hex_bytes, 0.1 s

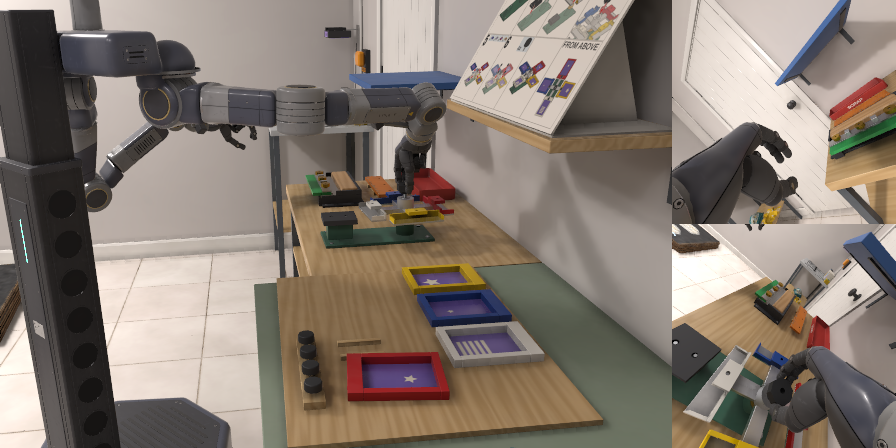R 158 391 1505, 1 100 0, -14 0 99, 31, tips 15 23 124, 23 69 125, 6 68 125, -10 43 56, -22 42 51. L -274 356 1942, 50 77 40, -70 63 -35, 27, tips 15 -26 124, 24 -68 125, 6 -68 125, -10 -40 66, -22 -39 60. Base. Camera 517, -1 31 95, 100 2 0

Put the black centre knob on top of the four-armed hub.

8027FF81D800800800D44800800800800800800800800800800800800800800800800800800800800800B8B800800800800800800800800800800800800800800800800800800
